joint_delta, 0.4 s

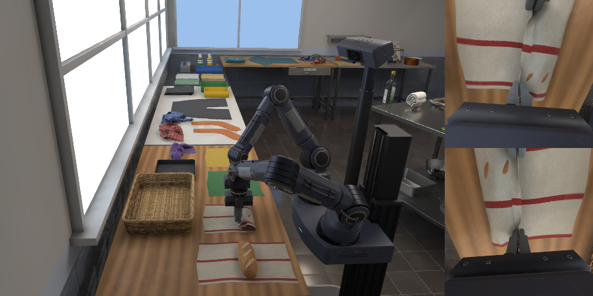R joints -12 35 1 110 -30 44 -53, 426 -131 45, 0 0 -100, 100 0 0, 2. L joints 3 56 44 99 -60 67 -19, 435 12 45, 0 0 -100, -100 0 0, 2. Torso joints 489. Base. Camera 613 1289 905, -8 -92 -39, -100 7 2

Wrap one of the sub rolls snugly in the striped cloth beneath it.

R497499499498499502502515 L503498500503498496500507
